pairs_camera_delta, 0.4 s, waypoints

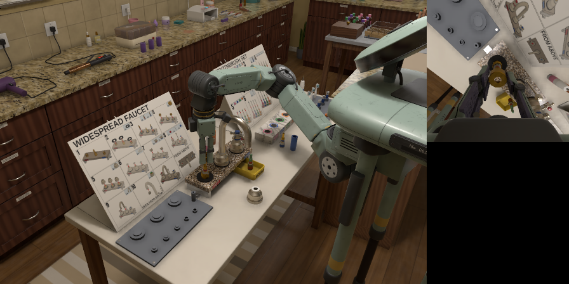R -29 41 1173, 0 84 54, -26 -52 81, 34. Base. Camera 1664, 0 -84 -54

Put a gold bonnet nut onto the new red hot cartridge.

position x=+0 y=+18 z=+11 rotation rx=-0.3 ry=+0.0 rz=+0.0 grip=-10 | base forward=+0 left=+0 turn_left=+0.0
